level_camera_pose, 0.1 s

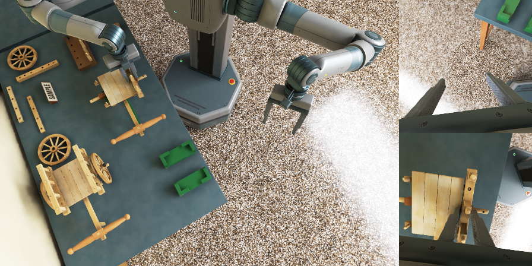R -302 1020 592, 0 100 -1, 88 1 48, 29. L 293 916 329, -2 95 -30, -90 11 41, 100. Base. Camera 1136, 0 95 31, 100 0 0
R424755398500600499588501548029 L573729332498595470410511541100 B500500500

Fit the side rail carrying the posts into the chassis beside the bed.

R424754398500600499588501548035
